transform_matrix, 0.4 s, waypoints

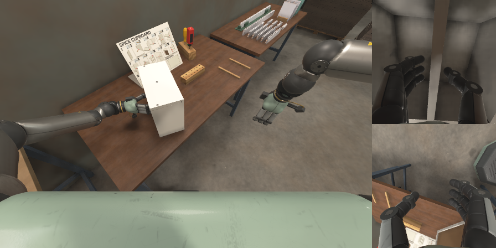R 503 -351 204, 25 -9 -97, -86 43 -26, 63, tips 0 -41 145, 23 40 147, 0 40 147, -23 39 147. L 626 179 140, 34 -93 -12, 94 34 0, 40, tips 0 30 145, 23 -28 147, 0 -28 146, -23 -28 147. Base. Head 0 57. Camera 124 0 696, 54 0 -84, 0 -100 0
right matrix: -0.439 -0.864 0.247 0.503 -0.898 0.432 -0.088 -0.351 -0.031 -0.260 -0.965 0.204; gripper: 0.063; thumb: 0.000 -0.041 0.145; index: 0.023 0.040 0.147; middle: 0.000 0.040 0.147; ring: -0.023 0.039 0.147
left matrix: -0.045 0.940 0.338 0.626 0.110 0.341 -0.933 0.179 -0.993 -0.005 -0.119 0.140; gripper: 0.040; thumb: 0.000 0.030 0.145; index: 0.023 -0.028 0.147; middle: 0.000 -0.028 0.146; ring: -0.023 -0.028 0.147
base: 0.000 0.000 0.000
head: 0.001 1.000

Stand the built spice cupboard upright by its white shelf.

right middle: 0.000 0.039 0.147
left matrix: -0.045 0.939 0.340 0.644 0.111 0.343 -0.933 0.131 -0.993 -0.005 -0.120 0.134; index: 0.023 -0.027 0.147
